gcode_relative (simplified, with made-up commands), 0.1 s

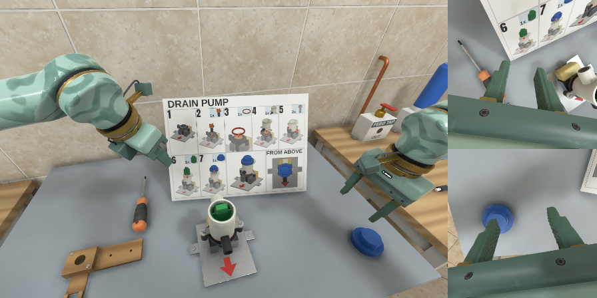R 498 -264 116, 2 15 -99, 83 54 10, 66. L 502 202 194, 37 -17 -91, -41 -91 1, 35. Base. Head 8 39. Camera 194 12 487, 77 10 -63, 13 -99 0

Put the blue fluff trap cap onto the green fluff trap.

T1 G91 G1 X-5.6 Y-13.0 Z-12.5 A-2.4 B-0.3 C7.2 S66.0
T2 G91 G1 X4.8 Y9.4 Z0.9 A-0.1 B0.1 C-2.6 S34.8
